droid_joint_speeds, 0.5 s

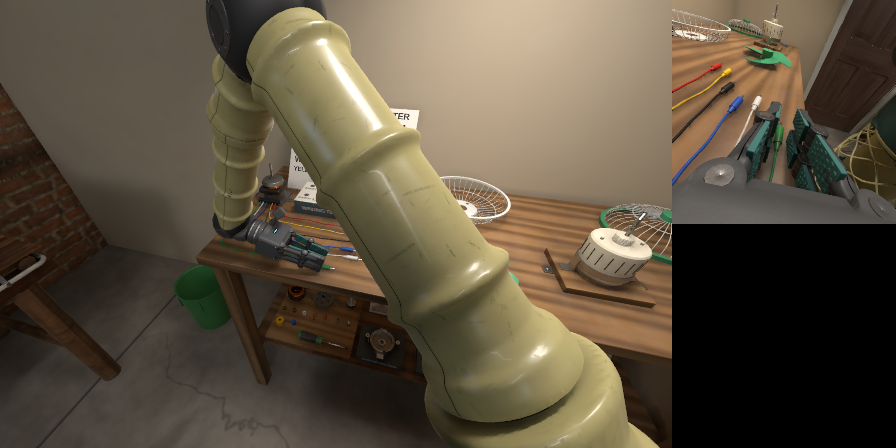R joints 131 -13 14 99 146 99 164, 600 -168 35, -56 -77 -30, -81 59 0, 19. Torso joints 447. Head -21 37. Camera 131 -32 509, 74 -29 -61, -37 -93 0

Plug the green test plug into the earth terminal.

[-0.03, -0.01, -0.01, -0.01, 0.00, -0.01, 0.01, 0.83, -0.001, 0.00, 0.00]
